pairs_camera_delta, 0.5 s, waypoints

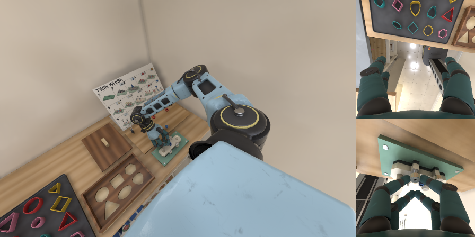R -72 135 686, 49 68 54, 34 -72 60, 16, tips 18 -17 131, 19 15 131, -19 4 131, -19 -7 131. L -431 428 165, 0 64 77, 56 -64 53, 112, tips 19 66 131, 19 -66 131, -19 -66 131, -19 66 131. Base. Head -56 51. Camera 689, 0 -64 -77

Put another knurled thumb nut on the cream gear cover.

R: position x=+0 y=+5 z=+6 rotation rx=+0.0 ry=-0.1 rz=+0.0 grip=-15 thumb thumb_x=+0 thumb_y=+4 thumb_z=-1 index index_x=+0 index_y=-7 index_z=-2 middle middle_x=+0 middle_y=-8 middle_z=-3 ring ring_x=+0 ring_y=+7 ring_z=-3 | L: position x=+0 y=+0 z=+0 | base forward=+0 left=+0 turn_left=+0.0
